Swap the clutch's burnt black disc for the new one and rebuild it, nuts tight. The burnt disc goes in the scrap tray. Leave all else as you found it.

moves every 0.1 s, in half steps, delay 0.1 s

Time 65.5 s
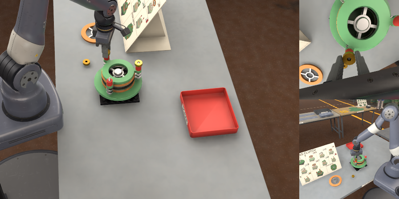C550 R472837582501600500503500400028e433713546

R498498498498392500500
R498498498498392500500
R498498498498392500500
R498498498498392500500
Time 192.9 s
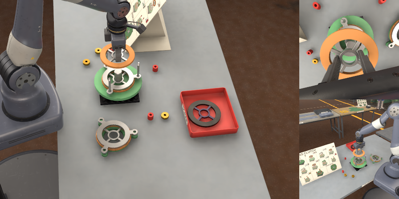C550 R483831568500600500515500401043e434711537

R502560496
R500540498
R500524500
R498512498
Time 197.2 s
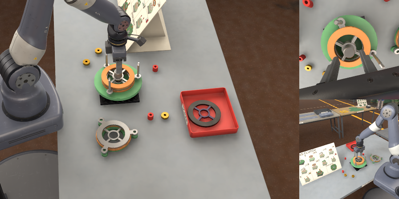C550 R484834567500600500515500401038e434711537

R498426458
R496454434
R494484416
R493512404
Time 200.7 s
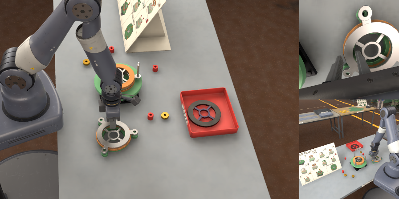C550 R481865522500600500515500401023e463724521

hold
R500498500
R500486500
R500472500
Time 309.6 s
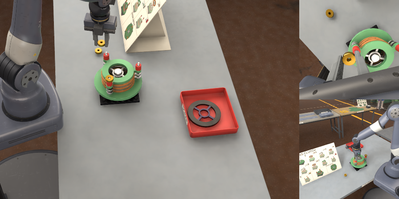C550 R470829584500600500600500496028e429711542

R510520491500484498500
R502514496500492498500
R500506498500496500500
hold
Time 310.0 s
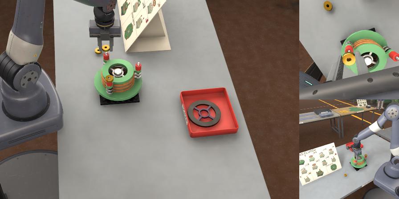C550 R472833582500600500600500507028e431712543

hold
hold
R500504498
R500510498
R500512498
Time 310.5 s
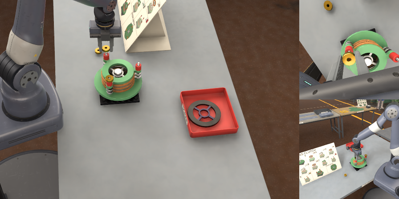C550 R472834582500600500600500507028e432712544

R500510500
R500508500
R500508498
R500508498
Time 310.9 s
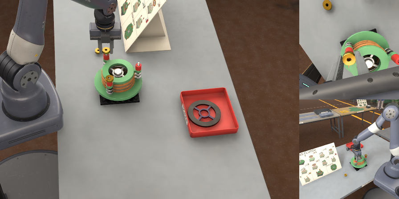C550 R472836582500600500600500507028e433713545

R498506498500508500500
R498504498500548500500
R498500498502588500500
R498500498502606500500
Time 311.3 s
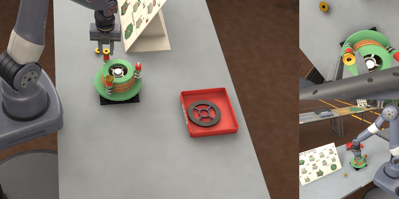C550 R472837582500600500598500482028e433713546

R498500498502608500500
R498500498502610500500
R498500498502608500500
R498500498502610500500
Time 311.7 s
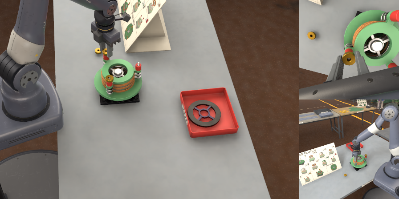C550 R472837582500600500544500410028e433713546

R498500498502608500500
R498500498502610500500
R498500498502608500500
R498500498502608500500
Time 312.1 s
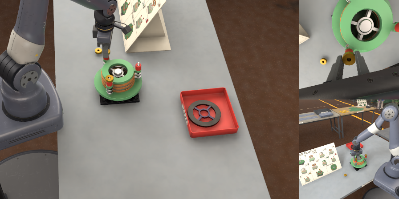C550 R472837582500600499474499403028e433713546

R498500496504612500500
R498500496504610500500
R498500496502608500500
R498500496502610500500
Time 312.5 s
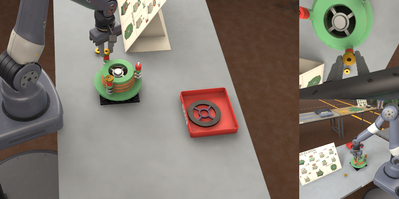C550 R472837583500600500411500455028e434713546

R498500496502610500500
R498500496502608500500
R498500496500602500500
R498500496500564500500
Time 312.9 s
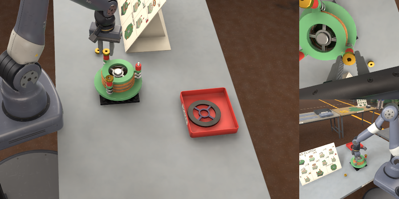C550 R472838583500600500406500535028e434713546

R498500496500524500500
hold
hold
R500498498500500500500
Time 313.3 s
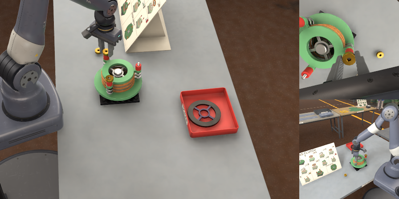C550 R472838583500600500415500553028e434713546

hold
hold
hold
R500498498500500500510
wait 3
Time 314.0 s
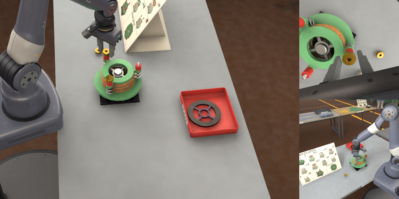C550 R472837582500600500415500553038e434713546

R500500498500496500500
R498500498500462500500
R498502498500418500500
R498500498500396500500
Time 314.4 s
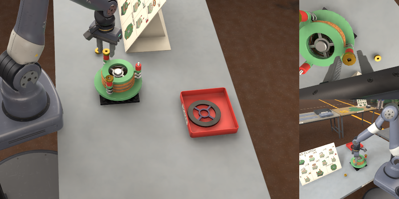C550 R472838582500600500403500524038e434713546

R498500498500392500500
R500498498498392500500
R500498498498392500500
R500500498500394500500
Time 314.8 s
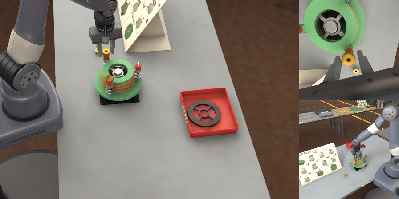C550 R472838582500600500416500445038e434713546

R500500498500392500500
R500498498500390500500
R500498500500392500500
R500500500498394500500
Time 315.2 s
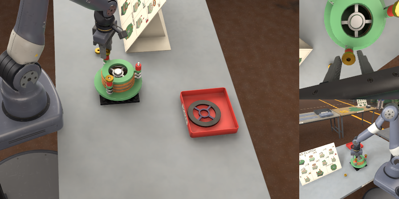C550 R472837582500600500482500402038e433713546

R500500498498392500500
R500498498500392500500
R500498498500392500500
R500500498500392500500
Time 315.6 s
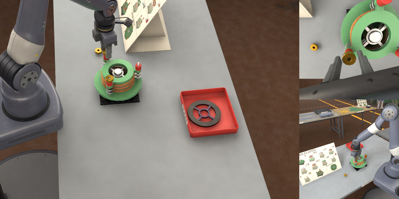C550 R472837582500600500560500420038e434713546

R500500500498392500500
R500498500498392500500
R500498498500392500500
R500498498500390500500
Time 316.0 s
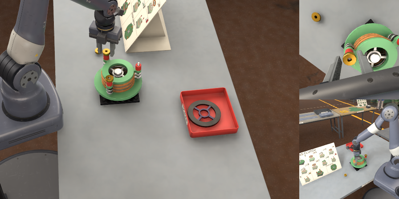C550 R472837583500600500600500490038e434713546

R500500498500392498500
R500500500500392498500
R498498498498392500500
R498498498498392500500
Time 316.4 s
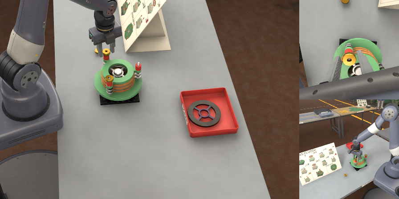C550 R472837583500600500575500566038e433713546

R500498498500390500500
R500500498500392500500
R500500500500394500500
R500500500498392500500
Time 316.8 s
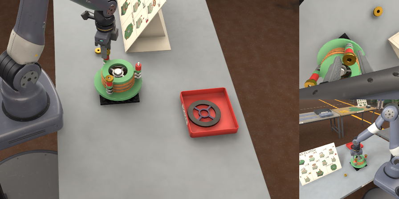C550 R472837583500600500493500600038e433713546

R500498498498396500500
R500498498500428500500
R500498498502470500500
hold
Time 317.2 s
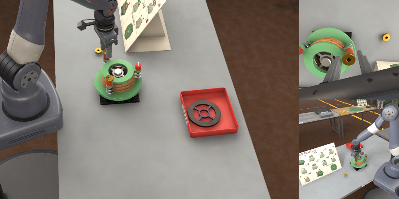C550 R472837583500600500452500587038e433713546

R500500498500500500462
hold
hold
hold
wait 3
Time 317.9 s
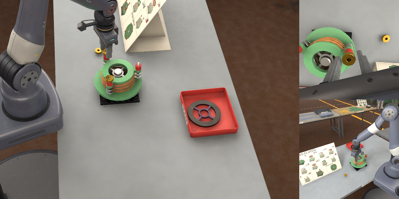C550 R472837582500600500451500587029e434713546

hold
R498498500500504500500
R498498500500538500500
R498498500502580500500
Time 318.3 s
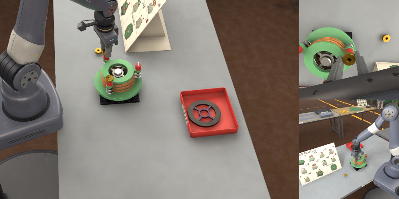C550 R472837582500600500456500590028e433713546

R500498500502602500500
R500498500502608500500
R500498500502610500500
R498498500502610500500
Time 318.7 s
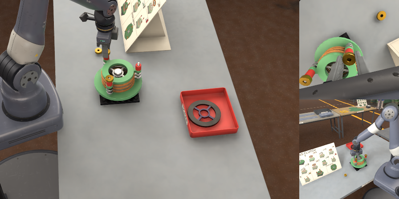C550 R472837582500600500540500592028e434713546

R498498500502608500500
R498498500502606500500
R498498500502606500500
R498498498502608500500
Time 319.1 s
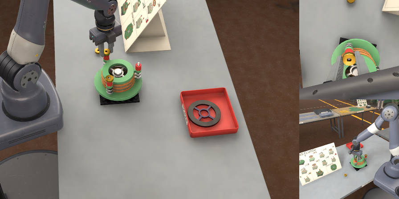C550 R472838583500600499590501543028e434713546

R498498498502610498500
R498498498502606498500
R498500498502608500500
R498500498502610500500
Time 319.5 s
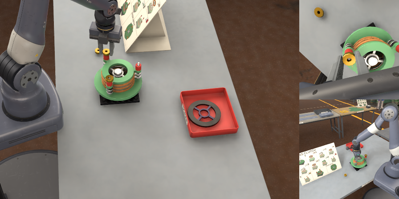C550 R472838583500600500593500463028e434713546

R498500498502610500500
R496500498502606500500
R496500500502606500500
R496500500502608500500
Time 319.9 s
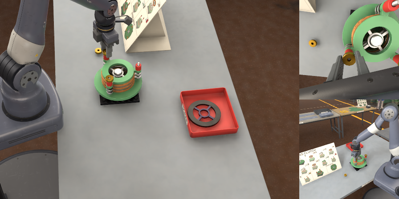C550 R472838582500600500536500407028e434713546

R496500500502608500500
R496500500502608500500
R496500500502606500500
R496500500504608500500
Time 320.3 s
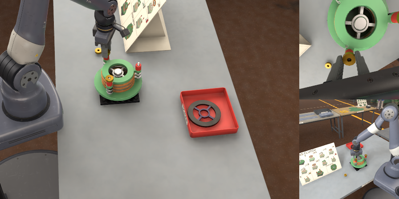C550 R472838582500600499456499410028e434713546

R496500500504608500500
R496500500502608500500
R498500500502610500500
R498500500504608500500
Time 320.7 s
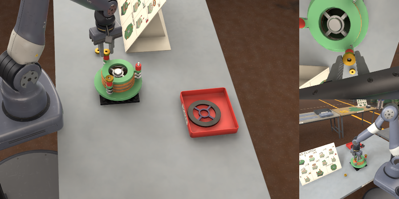C550 R472838582500600499404500472028e434713546

R498500502502606500500
R498500502502604500500
R498500502502572498500
R498500500502528500500
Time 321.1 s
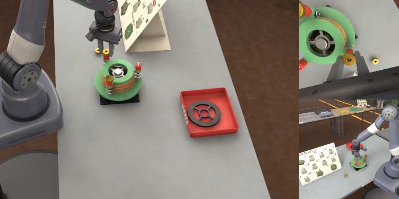C550 R472838582500600500412500547028e434713546

hold
hold
R498498500500500500510
hold
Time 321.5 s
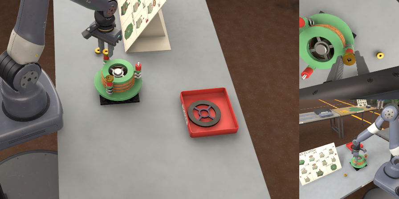C550 R472838582500600500415500552029e434713546

hold
hold
R500500498502482500500
R500500500500440500500
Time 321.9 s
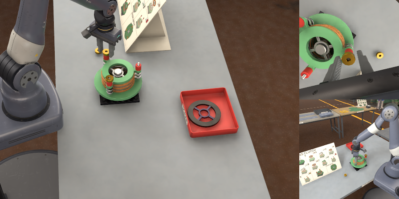C550 R472838583500600500414500551038e434713546

R500500498500406500500
R500500498500394500500
R500498498500394500500
R500498500498392500500
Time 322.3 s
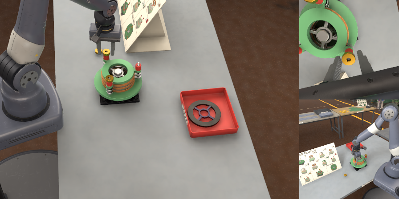C550 R472838583500600500401500483038e434713546

R500500498498392500500
R500500498500392500500
R500498498500392500500
R500498498500392500500
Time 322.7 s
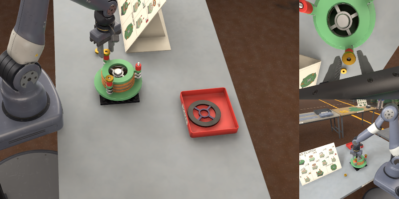C550 R472838583500600500445500417038e434713546

R500500498500392500500
R500500498500392500500
R498500498498394500500
R498500498498392500500
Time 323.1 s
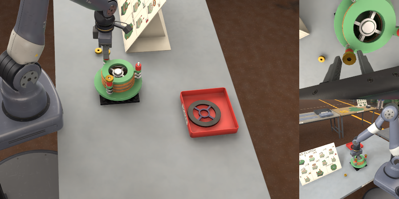C550 R472838583500600500524500403038e434713546

R500498500500392500500
R502498500500390500500
R500498498500392500500
R500500498500392500500
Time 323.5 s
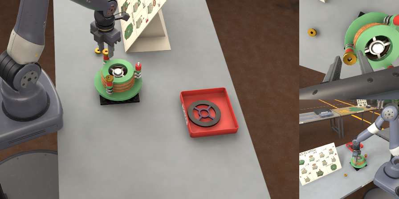C550 R472838583500600500588500452038e434713546

R500500498500392498500
R500500498498392498500
R498498498498394500500
R500498498498392500500
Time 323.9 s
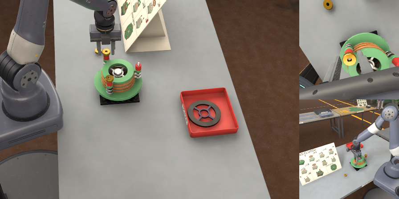C550 R472838583500600500595500531038e434713546

R500500498500394500500
R500500500500392500500
R500500498500392500500
R500498498500392500500
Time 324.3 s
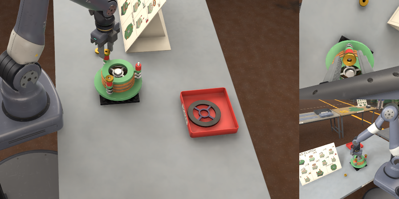C550 R472838583500600500542500591038e434713546

R500498498500394500500
R500500498498392498500
R500500498500410498500
R500498500500450500500
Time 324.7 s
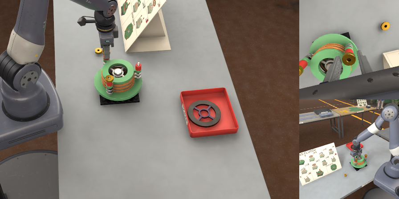C550 R472838583500600500464500593038e434713546

R500498498
R500500498500498500500
R500500498500500500462
hold
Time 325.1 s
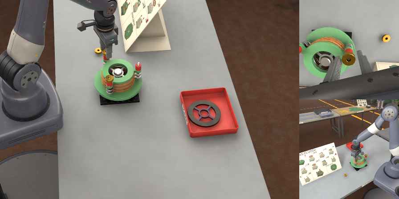C550 R472838583500600500452500587038e434713546

hold
hold
R498498500500518500500
R498498500502560500500
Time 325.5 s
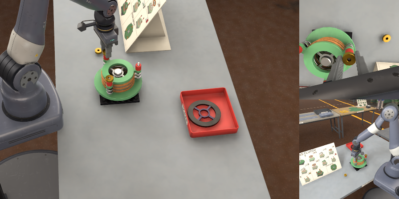C550 R472838582500600500453500588028e434713546

R498498500502594500500
R498500500502608500500
R498500500502608500500
R498500500502610500500
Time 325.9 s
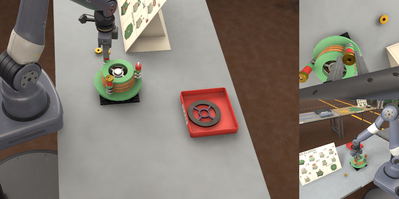C550 R472838582500600500520500598028e434713546

R498500500502608500500
R498500500504608500500
R498500500504610500500
R498500500502610500500
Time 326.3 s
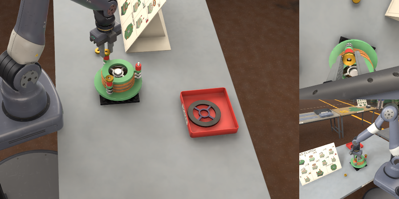C550 R472838583500600500585500552028e434713546

R498500500502610500500
R498500500502610500500
R498500498502610500500
R498500498502610500500
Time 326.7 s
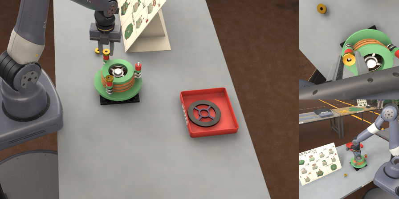C550 R472838583500600500596500473028e434713546

R498500500502610500500
R498500500502608500500
R498500500502610500500
R496500500502612500500
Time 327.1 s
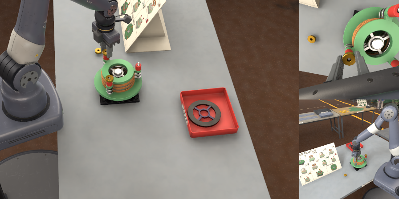C550 R472838582500600500546500411028e434713546

R496500500502610500500
R496500500502608500500
R496500500502610500500
R496500500502608500500
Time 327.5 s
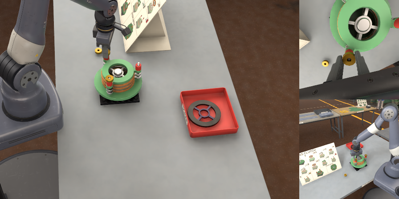C550 R472838582500600499466499406028e434713546

R496500500502610500500
R498500500502610500500
R498500500504610498500
R498500500504608498500
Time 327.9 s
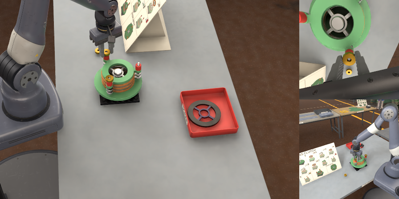C550 R472838582500600499408499462028e434713546

R498500500502608500500
R498500500502608500500
R498500500502594500500
R498500500502552500500
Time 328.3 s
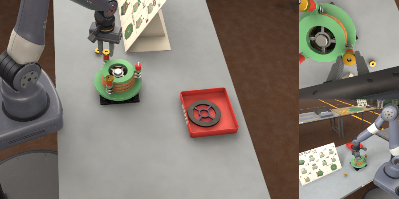C550 R472838582500600500408500539028e434713546

R498498500500516500500
hold
hold
R500500498
